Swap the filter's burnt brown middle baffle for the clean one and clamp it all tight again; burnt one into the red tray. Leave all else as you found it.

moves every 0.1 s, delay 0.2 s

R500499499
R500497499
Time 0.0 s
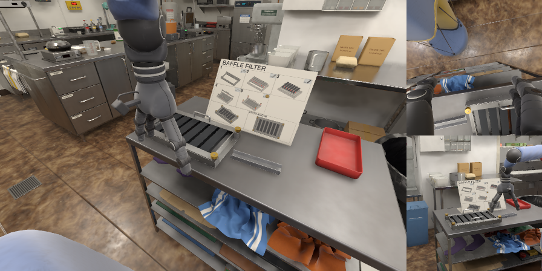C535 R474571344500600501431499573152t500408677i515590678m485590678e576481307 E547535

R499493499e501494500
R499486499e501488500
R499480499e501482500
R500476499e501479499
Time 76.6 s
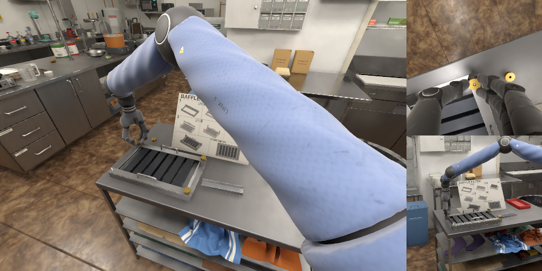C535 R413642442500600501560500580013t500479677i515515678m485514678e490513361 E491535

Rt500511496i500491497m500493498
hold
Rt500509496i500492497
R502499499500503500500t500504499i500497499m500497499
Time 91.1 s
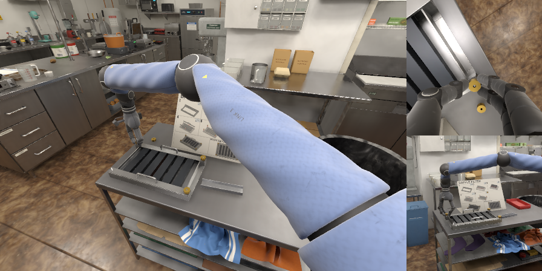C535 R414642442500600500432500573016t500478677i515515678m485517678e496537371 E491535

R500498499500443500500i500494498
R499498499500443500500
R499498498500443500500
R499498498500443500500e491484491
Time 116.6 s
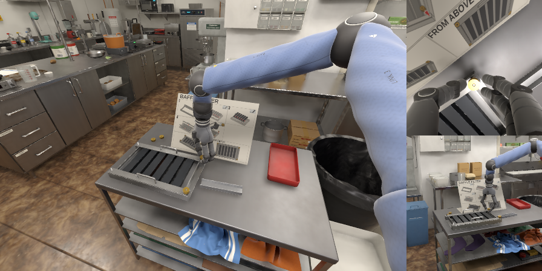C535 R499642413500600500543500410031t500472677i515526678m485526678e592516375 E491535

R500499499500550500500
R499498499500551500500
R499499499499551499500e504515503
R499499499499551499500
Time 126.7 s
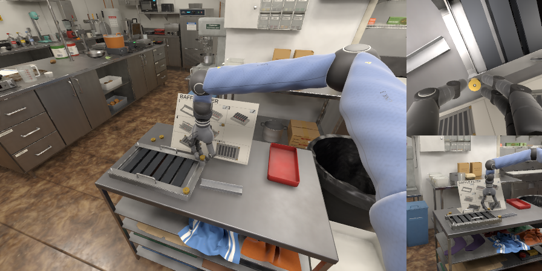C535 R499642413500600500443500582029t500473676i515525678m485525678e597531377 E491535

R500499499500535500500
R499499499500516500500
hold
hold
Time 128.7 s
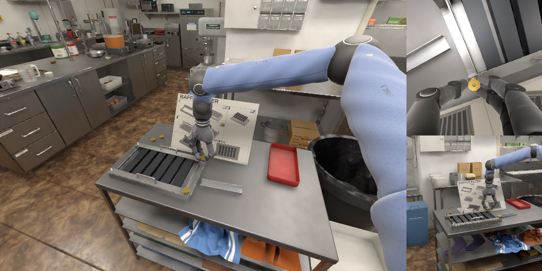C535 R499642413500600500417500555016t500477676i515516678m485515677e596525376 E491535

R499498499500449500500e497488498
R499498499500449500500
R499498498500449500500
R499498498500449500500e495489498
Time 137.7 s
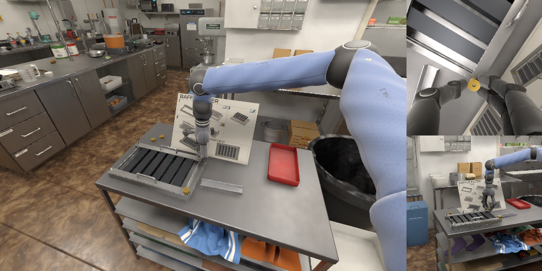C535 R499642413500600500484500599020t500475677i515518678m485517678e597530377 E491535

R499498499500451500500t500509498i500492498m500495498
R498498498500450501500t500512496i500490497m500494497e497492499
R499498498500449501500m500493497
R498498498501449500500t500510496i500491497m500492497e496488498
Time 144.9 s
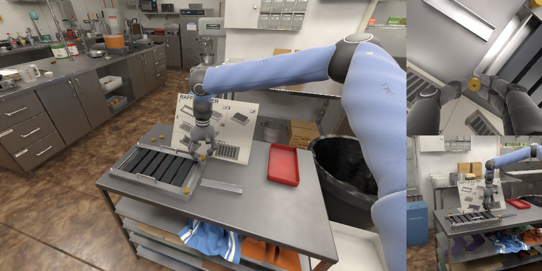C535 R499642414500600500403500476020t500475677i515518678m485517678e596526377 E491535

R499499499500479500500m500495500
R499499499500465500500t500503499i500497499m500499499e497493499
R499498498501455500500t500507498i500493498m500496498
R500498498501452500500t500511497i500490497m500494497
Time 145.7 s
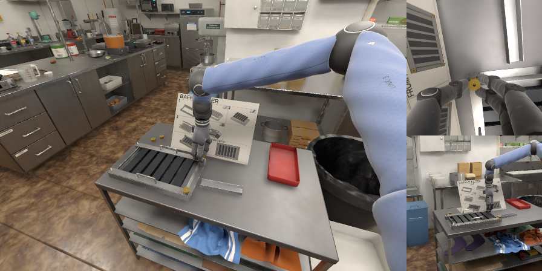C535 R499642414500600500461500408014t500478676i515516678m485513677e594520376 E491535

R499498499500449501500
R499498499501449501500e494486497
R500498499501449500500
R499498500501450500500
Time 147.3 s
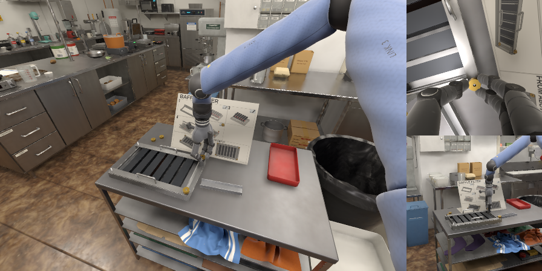C535 R498642413500600500555500583013t500478676i515516678m485513678e579494370 E491535

R498495500500479500500
R497496499500488500500
R498496499500495501500
hold
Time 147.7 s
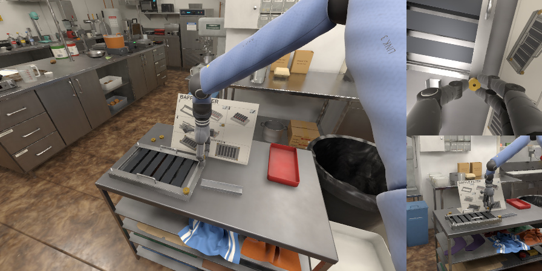C535 R499641413501600500517500598013t500478676i515516678m485513677e577491368 E491535

hold
hold
R498491499
R500485498501501500500
R503481495501506500500
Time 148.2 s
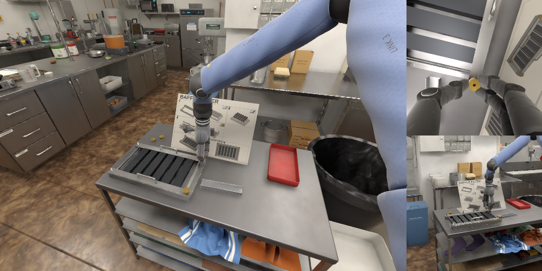C535 R499641413500600500516500599013t500478676i515516678m485513677e578490368 E491535

R509484490500513499500
R518489484499524500500
R526495477500535500500
R534499471500544500500i500490496e544509492
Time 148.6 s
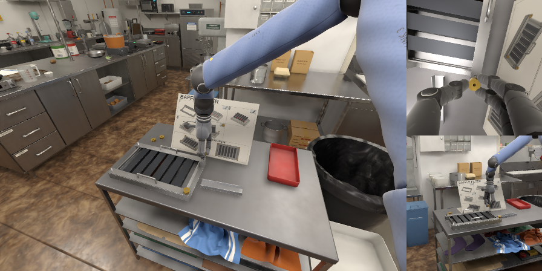C535 R502635411500600500528499596013t500478676i515516678m485513677e585488365 E491535

R536499469499548499500e545510490
R537499468499550499500e547511488
R536499468499549499500e547512487
R537499468499549499500e547512485
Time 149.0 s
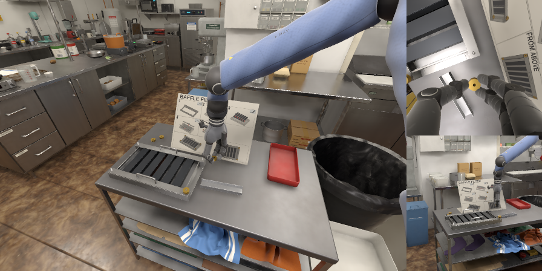C535 R514634401500600500574500567013t500478676i515516678m485513677e599490361 E491535

R538499468499550499500e548511482
R537499469499550499500e544512481
R538498467499551499500e546513477
R538500467499551499500e546515476
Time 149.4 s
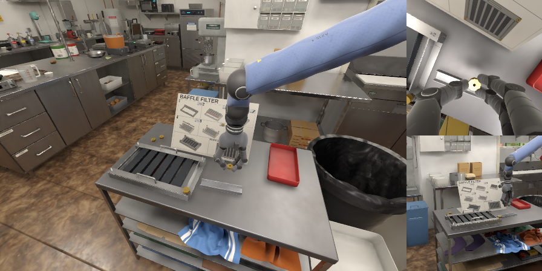C535 R532634387500600500600500492013t500478676i515515678m485513677e624495352 E491535

R538504468499551499500e544517476
R533512472499545499500e540524481
R523523479499532499500e533540492
R513529487500520499500e525550501
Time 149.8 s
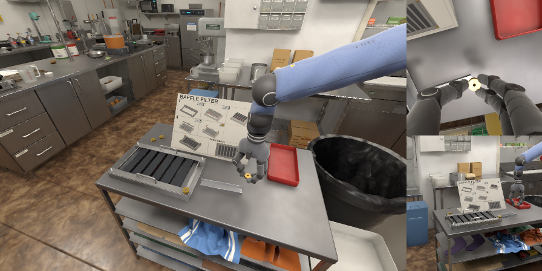C535 R548636374499600500569500428013t500478676i515515678m485513677e642502342 E491535

R506530494500510499500e514543506
R502525497e506530506
R499517498e503522505
R499510498500500500500e504519502
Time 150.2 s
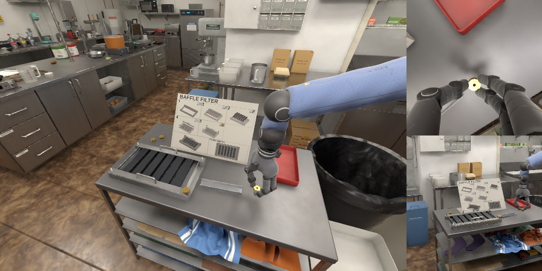C535 R553646370500600500549500413013t500478676i515515678m485513677e648516343 E491535

R499506498e506516500
R499503499e506514499
hold
hold
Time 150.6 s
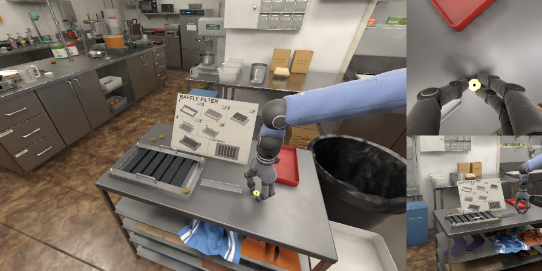C535 R553652370500600499548500412013t500478676i515515678m485513677e649523345 E491535

Rt500508498i500492497m500494498
Rt500503499i500496499m500497499
Rt500499500i500501500m500501500
Rt500498500i500502500m500502500
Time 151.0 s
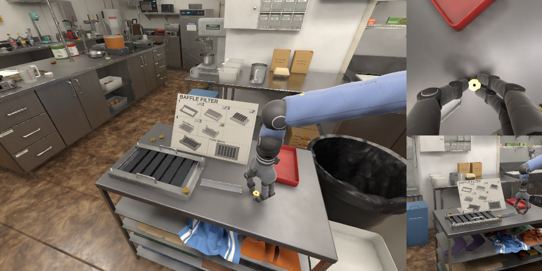C535 R553652370500600500548500412013t500478676i515515678m485513678e649525345 E491535

Rt500497500i500503500m500503500
Rt500496500i500504500m500504500
Rt500492501i500511501m500512500
Rt500491501i500512501m500514500
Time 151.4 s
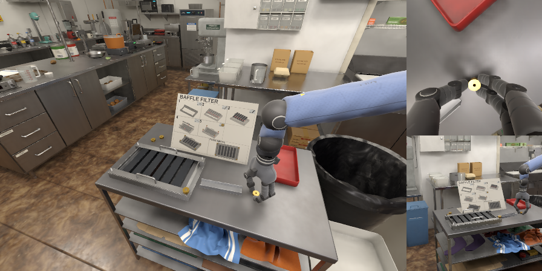C535 R553652370500600500548500412018t500476675i515517677m485516678e649525345 E491535

Rt500490501i500512501m500514500
Rt500492501i500509500m500504500
Rt500497500i500503500
Rt500505499i500495499m500495499
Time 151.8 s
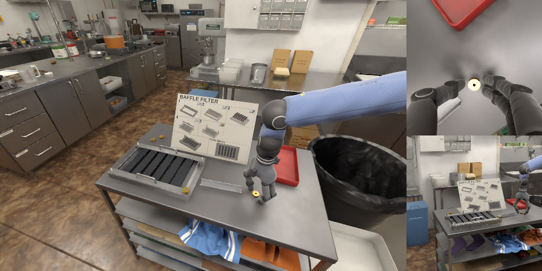C535 R553652370500600500548500412039t500468676i515528678m485530678e649525345 E491535

Rt500510498i500490498m500492498
Rt500513497i500488498m500491498
hold
Rt500496503i500505502m500504502
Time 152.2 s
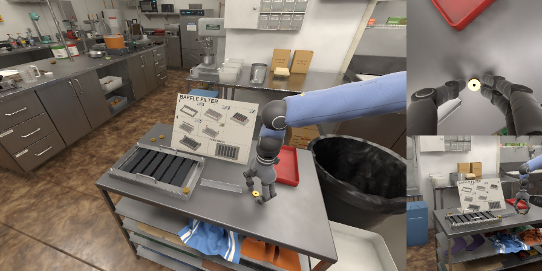C535 R553653370500600500548500412024t500476674i515521676m485522676e649525345 E491535

Ri500508502
Rt500492504i500509503m500506502
R500499499t500493503i500507502
R499493499t500493502i500503501
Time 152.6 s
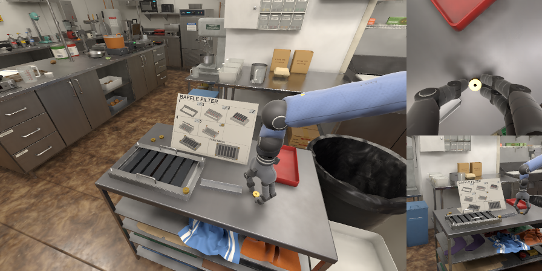C535 R553652370500600500548500412028t500475676i515525678m485525678e649525345 E491535

R499486499
R498479499500501500500t500499500i500499500
R497474498500502500500t500502499
R492471498500508499500t500503499
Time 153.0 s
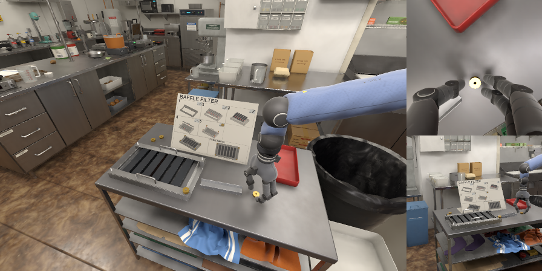C535 R553648370500600500548500412036t500469678i515528679m485526678e650523343 E491535

R486471499500515499500e493482501
R477480499499525499500e484485510
R469488499499535499500e477492518
R464494498499540499500e473495522
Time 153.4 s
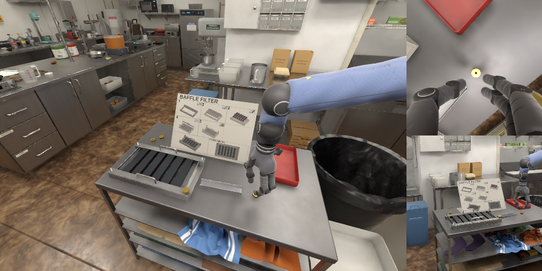C535 R548637370500600500528500404033t500471677i515527679m485526678e646516345 E491535

R464497498500541500500e473495520
R464498497500542500500
R464499497500543500500
R464499497500543500500e470501520
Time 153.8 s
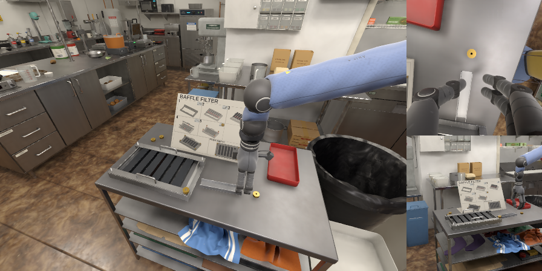C535 R534636369500600500470500405033t500471677i515527679m485526678e633513354 E491535

R464498498500542500500e469498518
R464499498500542500500
R464499497500542500500
R464499498500542500500e469505517
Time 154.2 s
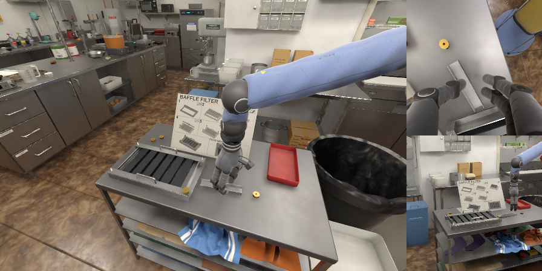C535 R521636369500600500425500434033t500471677i515527679m485526678e623512361 E491535

R463499498500542500500e468503516
R462499497500544500500e467503515
R462498497500544500500e467505514
R462499497500544500500e467505513
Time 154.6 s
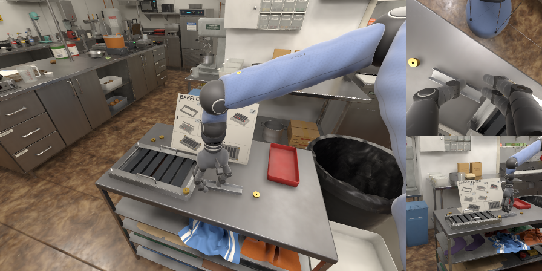C535 R504636368500600500400500497033t500471677i515527679m485526678e604513370 E491535

R463499498500543500500e463491508
R465499498501541500500e464488506
R470498498501534500500e471494505
R479501498500525500500
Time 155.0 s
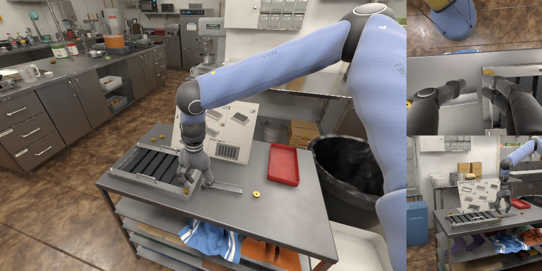C535 R488636367500600500417500556033t500471677i515527679m485526678e588510374 E491535

R489503499500514500500
R496504499500506501500
hold
R499500499
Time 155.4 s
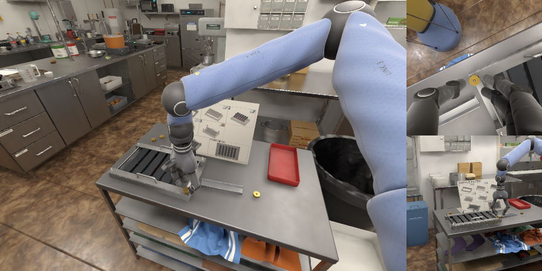C535 R483637367500600500434500575033t500471677i515527679m485526678e582511376 E491535

hold
hold
hold
hold
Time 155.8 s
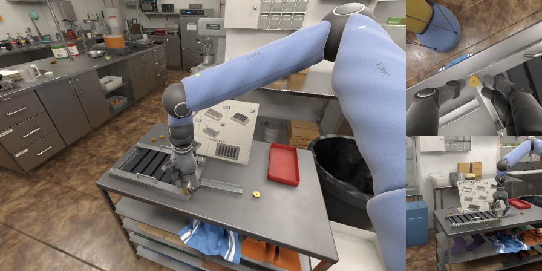C535 R483637367500600500434500575033t500471677i515527679m485526678e583512376 E491535

hold
R499501499500508499500
R499503499500516499500
R499507499500516500500
R500509499501511500500
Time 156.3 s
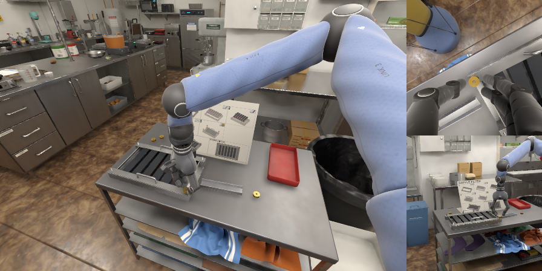C535 R483638367500600500442500582033t500471677i515527679m485526678e582513377 E491535

R500508498500506500500
R499504498e500503501
R499501499
hold
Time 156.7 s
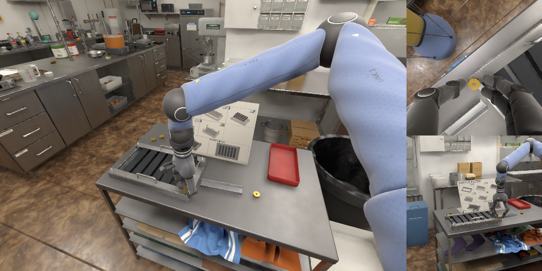C535 R483642367500600500452500587033t500471677i515527679m485526678e582516378 E491535

hold
hold
Rt500506500i500494500m500495500
R499499498501499500500
Rt500506500i500494500m500495500
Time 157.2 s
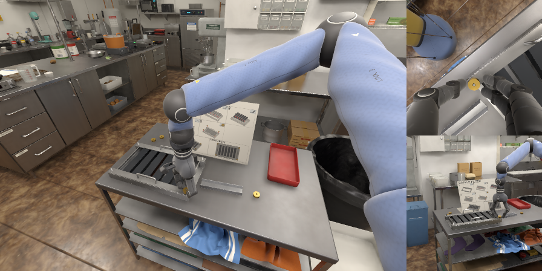C535 R483642367500600500451500587031t500472677i515526679m485525678e582516378 E491535

R499499498500499500500t500501499i500494499m500495500
R499499499500498500500i500494499m500495500
R499499499500497500500t500499500i500494500m500495500
R499499499500495500500i500495500m500495500
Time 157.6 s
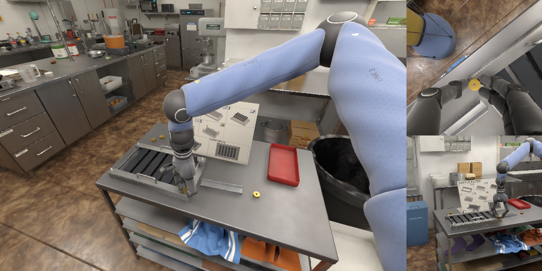C535 R483642367500600500449500586020t500476677i515519678m485519678e582516378 E491535

R500498499500491500500i500499500m500499500
R500499499500479500500t500508498i500495498m500495498
R500499499500466500500t500515494i500490495m500490495e498494498
R499499499500457500500t500517493i500487494m500488495
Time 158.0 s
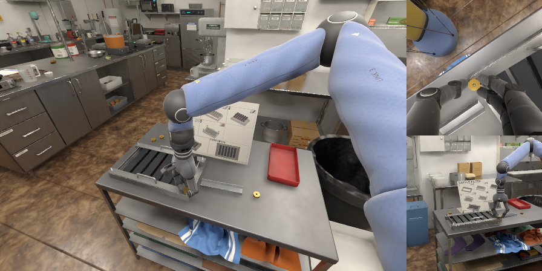C535 R483642367500600500436500577018t500476677i515517679m485516678e582515377 E491535

R499498499500453500500t500517493i500487494m500488495
R499498499500450500500e499492498
R499498499500450501500t500517493i500486495m500487495
R499497499500450501500e499489496
